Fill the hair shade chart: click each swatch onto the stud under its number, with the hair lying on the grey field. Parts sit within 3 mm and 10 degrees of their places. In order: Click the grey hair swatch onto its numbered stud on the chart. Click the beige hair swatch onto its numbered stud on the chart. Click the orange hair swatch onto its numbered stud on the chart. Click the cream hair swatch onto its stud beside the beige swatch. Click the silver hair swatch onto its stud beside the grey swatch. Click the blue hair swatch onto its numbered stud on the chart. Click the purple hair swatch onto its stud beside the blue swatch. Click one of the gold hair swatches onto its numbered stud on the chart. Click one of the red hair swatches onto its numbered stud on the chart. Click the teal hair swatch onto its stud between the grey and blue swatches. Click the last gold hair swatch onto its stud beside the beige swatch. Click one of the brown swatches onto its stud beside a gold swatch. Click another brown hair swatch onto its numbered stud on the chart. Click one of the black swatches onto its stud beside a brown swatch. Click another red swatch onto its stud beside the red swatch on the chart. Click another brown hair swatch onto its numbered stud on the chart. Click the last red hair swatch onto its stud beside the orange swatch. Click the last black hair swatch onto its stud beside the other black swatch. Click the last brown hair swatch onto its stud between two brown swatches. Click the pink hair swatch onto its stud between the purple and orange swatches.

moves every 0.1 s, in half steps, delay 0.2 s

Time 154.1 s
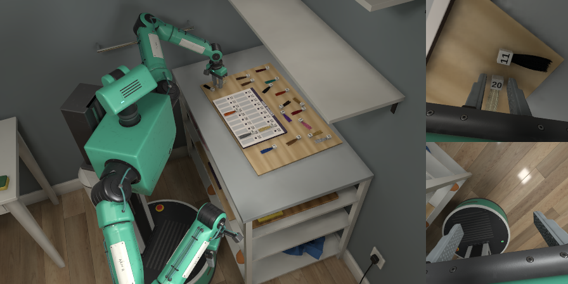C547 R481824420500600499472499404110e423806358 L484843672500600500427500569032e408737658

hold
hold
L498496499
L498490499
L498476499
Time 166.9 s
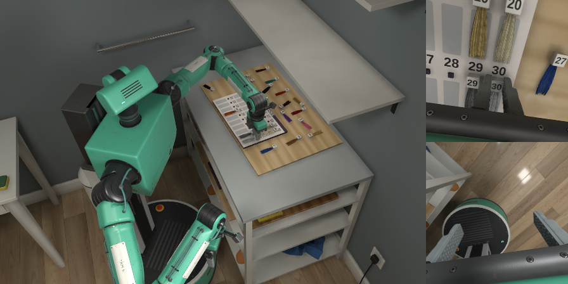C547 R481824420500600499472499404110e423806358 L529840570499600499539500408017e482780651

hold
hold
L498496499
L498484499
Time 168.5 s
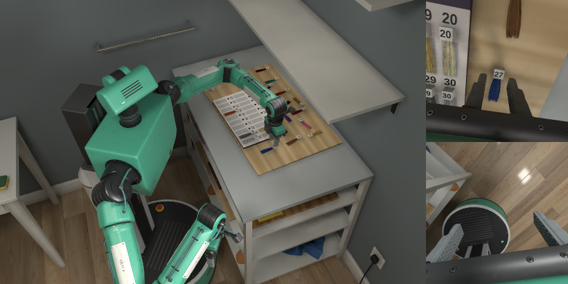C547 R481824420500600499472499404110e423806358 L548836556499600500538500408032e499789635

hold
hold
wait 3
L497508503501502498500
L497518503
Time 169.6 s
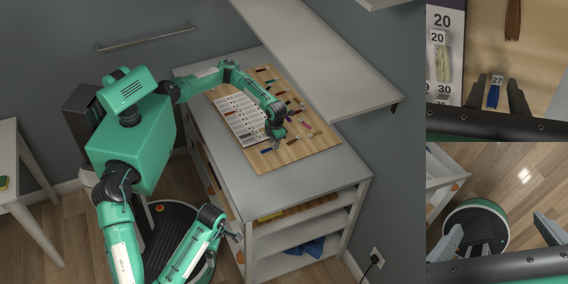C547 R481824420500600499472500404110e423806358 L548842556500600500538500407032e498790635

hold
hold
hold
hold
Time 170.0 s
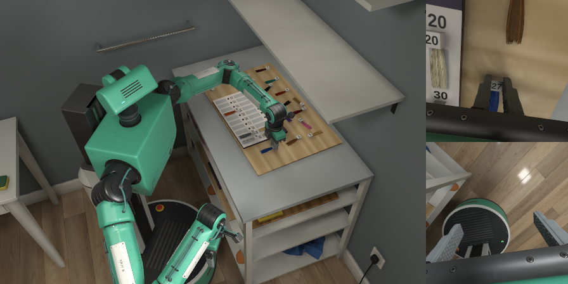C547 R481824420500600499472499404110e423806358 L548844556500600500538500407017e498791635

L497496500
L497490500
L498476499
L497464500
L493458505
L488456514
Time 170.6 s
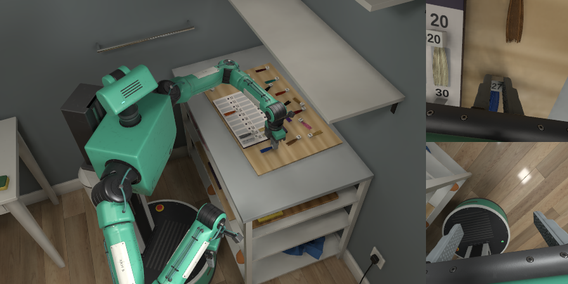C547 R481824420500600499472499404110e423806358 L548841556500600500538500407017e499789635

L472468536
L454484558499500502500
L437494581
L427496593
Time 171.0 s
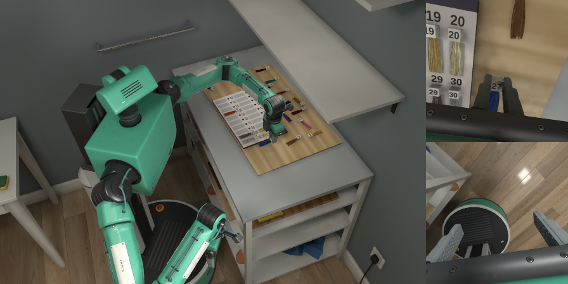C547 R481824420500600499472500404110e423806358 L544833562501600500538500407017e492784642

L422500599500500503500
L423502597
L432506587
L445510569499500502500
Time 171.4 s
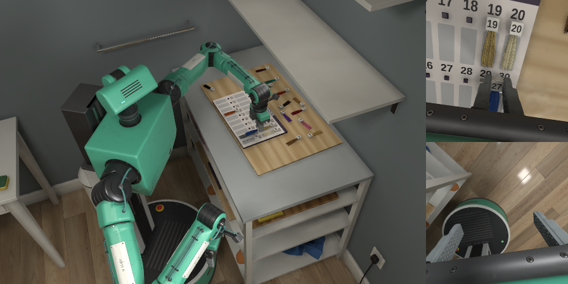C547 R481824420500600499472500404110e423806358 L528833581499600500537500407017e470769658

L467510543
L483508523
L494506508
hold
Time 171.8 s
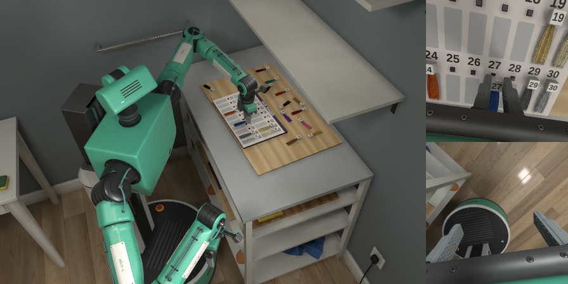C547 R481824420500600499472499404110e423806358 L518835594498600499538499407017e458758662

hold
hold
hold
L498504499
L498510496
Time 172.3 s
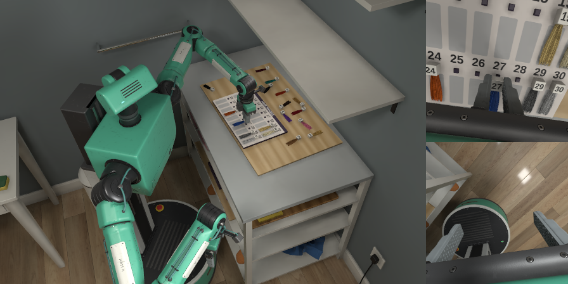C547 R481824420500600499472499404110e423806358 L518836595498600499538500407017e457758662

L498514496500502500500
L498514499
L498516499
L497518500
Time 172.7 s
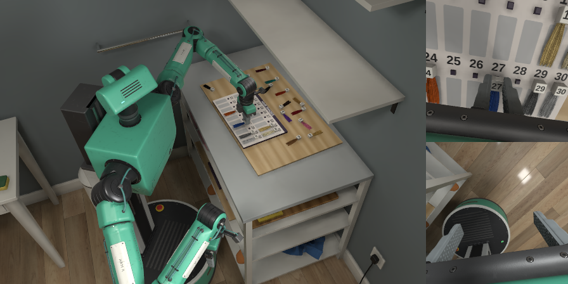C547 R481824420500600499472499404110e423806358 L518839594498600499537500407017e459759661

L497522500
L497526500
L497528500
L497526500
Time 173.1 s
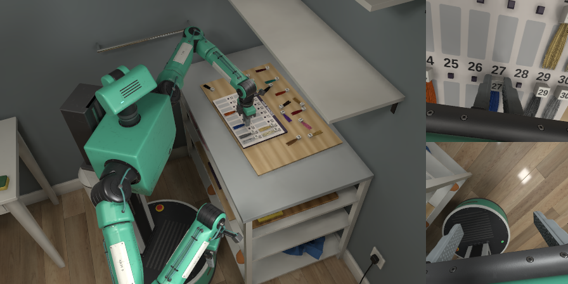C547 R481824420500600500472500404110e423806358 L518841594499600499537499407017e459760661

L497516500
L497506500
L497498500
L498492499
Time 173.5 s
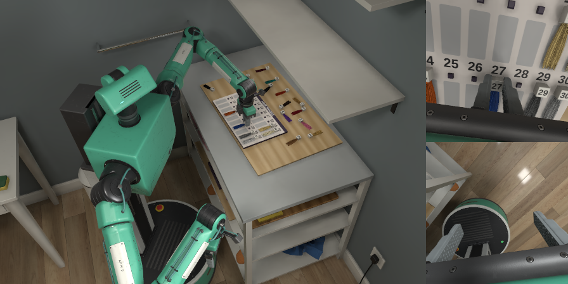C547 R481824420500600499472500404110e423806358 L518841594498600499537500407017e459760661

L498490499
hold
hold
hold
L497492500500500500510
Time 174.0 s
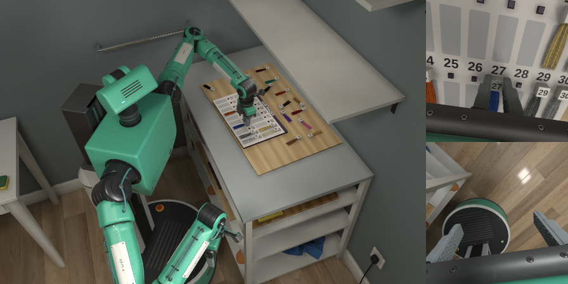C547 R481823420500600499472499404110e423806358 L518841594498600499537500407017e459760661

L498492499500500500508
hold
hold
L497494500
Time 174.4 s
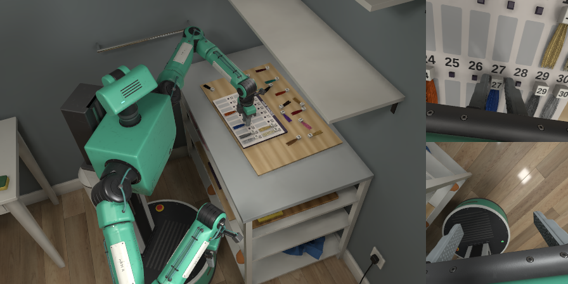C547 R481824420500600499472499404110e423806358 L518840594498600499537500407025e459759661

L497482500
L502472501501502498500
L506470502500508500500
L526476509500526500507
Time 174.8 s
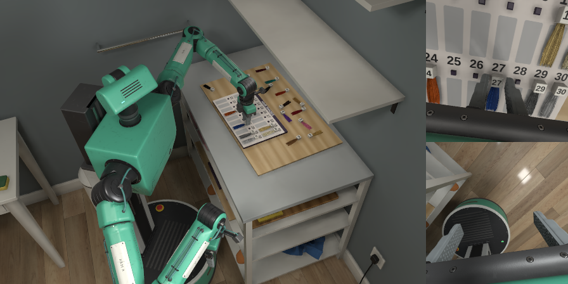C547 R481824420500600499472499404110e423806358 L519836594498600499536500407025e458759661

L554488520501550498500
L582496530501576498500
L604500541501596498500
L616498546501608498500
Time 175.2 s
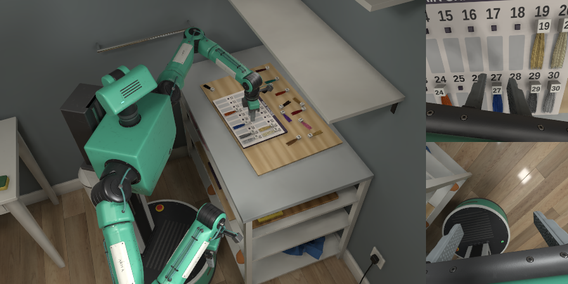C547 R481824420500600499472499404110e423806358 L530834599499600500502500400032e462763660

L616500543501608498500
L608502539500600497500e563540469
L592506536500586497500
L569504527501566496500
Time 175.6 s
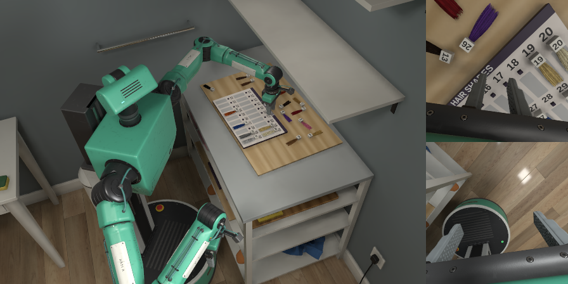C547 R481824420500600499472499404110e423806358 L554834608499600500431499428032e475773655

L540508515501540498500
L518504507501520498500
hold
hold
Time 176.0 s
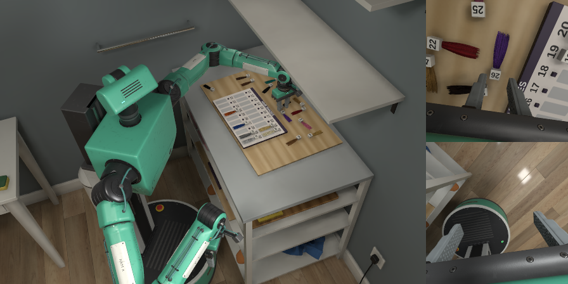C547 R481824420500600499472499404110e423806358 L565836612499600499411499454032e480776652

hold
L498498499
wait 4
L498506496
L498516496
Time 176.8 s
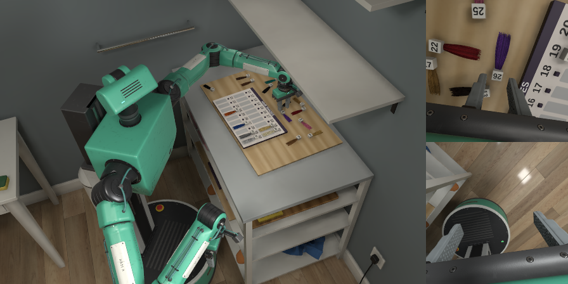C547 R481824420500600499472499404110e423806358 L565836612500600500411500455032e480776652

L498526499
L497530500
L498524499
L498514499501500498468
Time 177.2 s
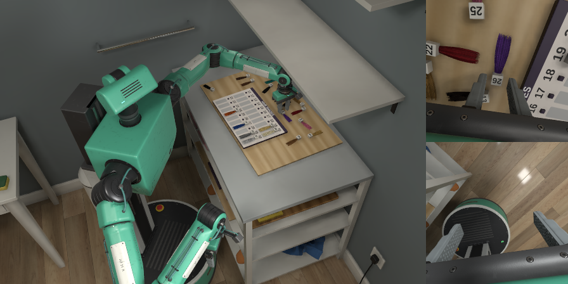C547 R481824420500600499472499404110e423806358 L565841612500600500411500455032e481777651

hold
hold
hold
hold
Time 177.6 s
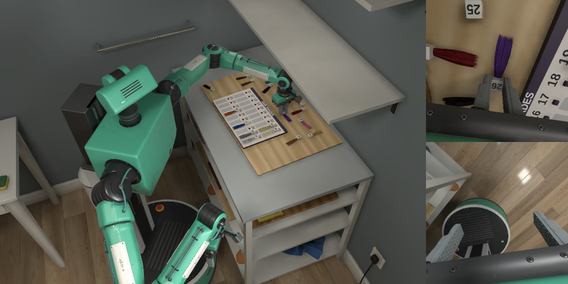C547 R481824420500600499472499404110e423806358 L565843612500600500411500455017e481778651

L497496500
L497492500
L498476499
L497462497
L491454498500506500500
L484456497500514500500
L462468492500532500500
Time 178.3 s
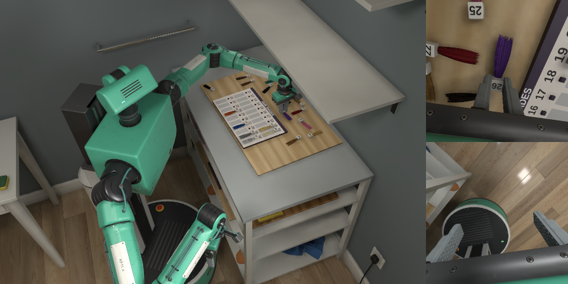C547 R481824420500600499472499404110e423806358 L565838612500600500410500455017e480776652

L439482488500554500500
L416492484500576500500
L402496480499588502500
L395498479499596502500
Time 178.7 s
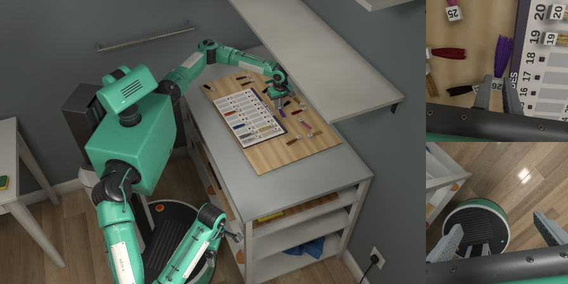C547 R481824420500600499472499404110e423806358 L556833610501600500401501485017e472770657

L392498479499598502500
L393500481499596502500
L396502480499594502500e444456513
L410506482499582502500e453468510
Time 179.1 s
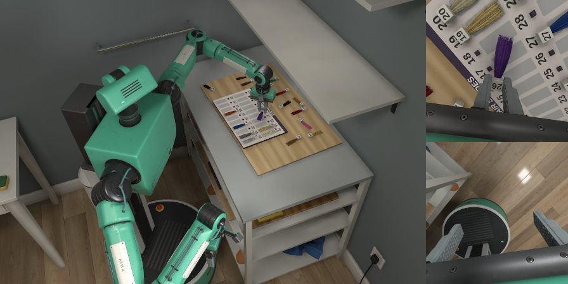C547 R481824420500600499472499404110e423806358 L536833606500600499411500545017e462762661

L428512486499566502500
L452512491499542502500
L475508495500520500500
L490504497500508500500
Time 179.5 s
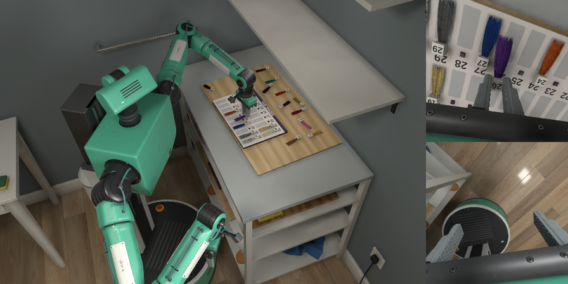C547 R481824420500600499472499404110e423806358 L515835602498600499457501590017e450752663

hold
L499498502
hold
hold
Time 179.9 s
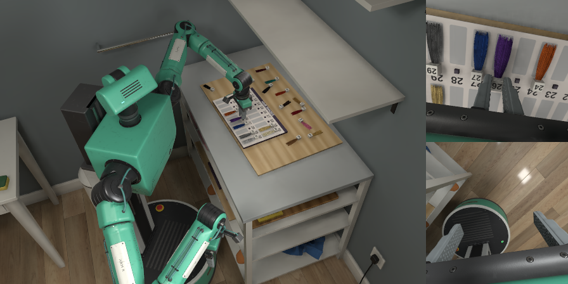C547 R481824420500600499472499404110e423806358 L514836602498600498462501592017e449752663

hold
L498506499
L500512500500498500500
L499514502
L497512500
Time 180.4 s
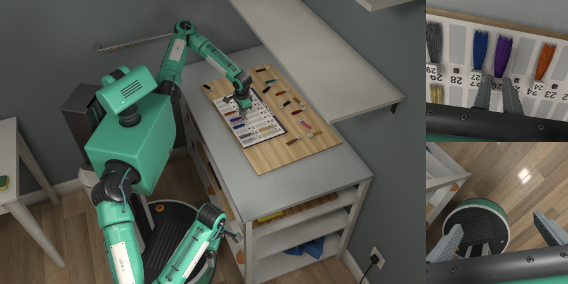C547 R481824420500600499472499404110e423806358 L514837602498600498462501592017e450752663

L498514499
L498518499
L498522499
L498528499
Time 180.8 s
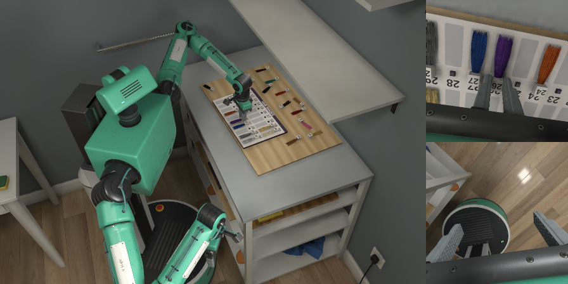C547 R481824420500600499472499404110e423806358 L514840602498600498461501592017e451753663

L498530499500500500500
L498528499
L498518499
L497506500
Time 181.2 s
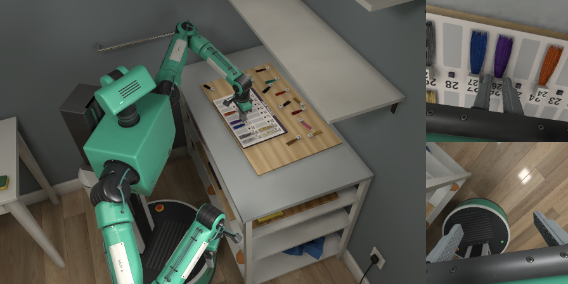C547 R481824420500600500472500404110e423806358 L514840602499600499461500592017e452753663

L498500499
L498494499
L498492499
hold
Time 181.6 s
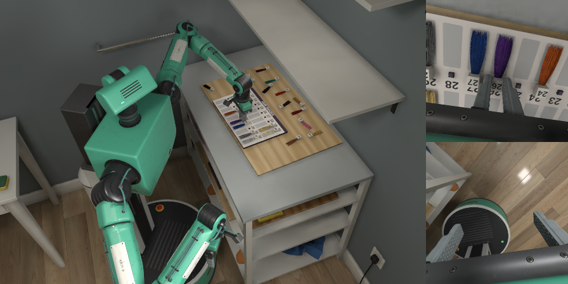C547 R481824420500600499472499404110e423806358 L514840602498600499461500592017e451753663

hold
L498492499500500500510
L498492499500500500508
hold
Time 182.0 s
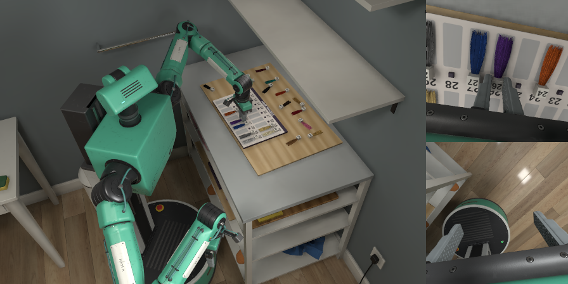C547 R481823420500600499472499404110e423806358 L514840602498600499461500592026e451753663

hold
L497494500
L497484500
L503474500500496500500
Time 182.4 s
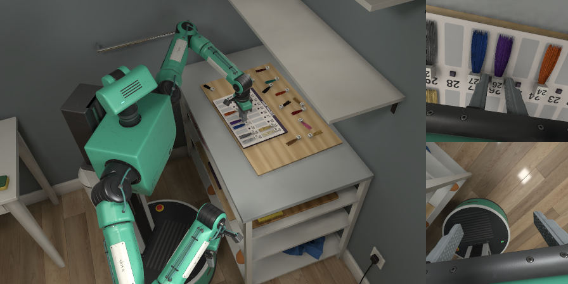C547 R481824420500600499472499404110e423806358 L514839602498600499461500592025e451753663

L510472503500492500500
L533478510500478500507
L570488520501456498500
L606496529501432498500
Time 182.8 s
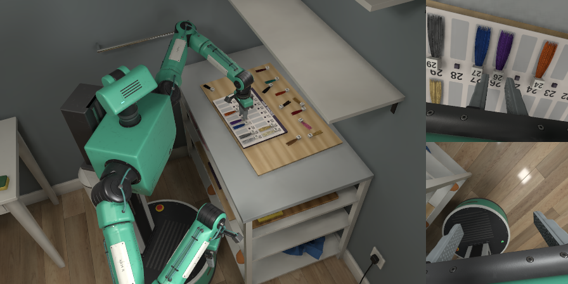C547 R481824420500600499472499404110e423806358 L517834603498600499454500589029e451753663

L632498538498414499500
L649498544498402499500
L653498545501400498500
L653498545503400500500e604572449
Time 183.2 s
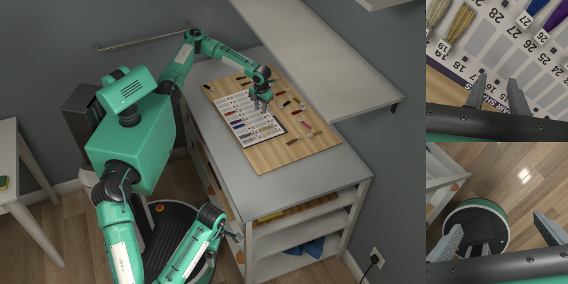C547 R481824420500600499472499404110e423806358 L545834611499600498412500547032e466766659

L653500545503400500500e609562435
L641502541504408498500
L616508533504422498500
L584508524504442498500
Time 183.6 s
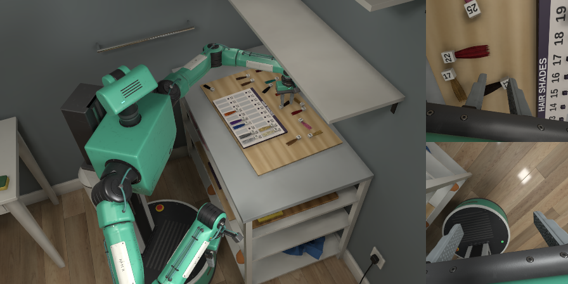C547 R481824420500600499472499404110e423806358 L577835621499600499403499476032e488779647

L548506514501468498500
L519502508501486498500
hold
hold
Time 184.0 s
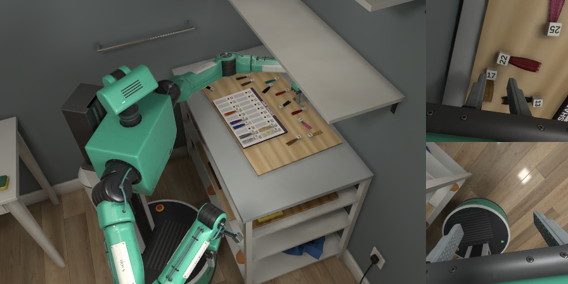C547 R481824420500600499472499404110e423806358 L590836625499600499414499450032e498783638

L498498499501500498500
hold
hold
L503506503502502494500
